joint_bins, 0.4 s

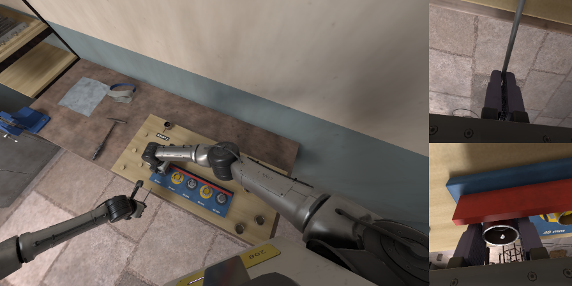R joints 53 -17 -91 40 70 -68 102, 446 190 61, -16 13 -98, -67 -74 0, 42. L joints 66 60 -125 115 46 -49 33, 302 325 62, 0 0 -100, -69 -73 0, 4. Torso joints 557. Base. Head -19 69. Camera 213 -18 830, 34 -12 -93, -33 -95 0

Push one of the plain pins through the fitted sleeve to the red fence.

128 128 129 128 129 129 127 154 128 127 128 128 128 128 128 1 128 128 128 128 128 128
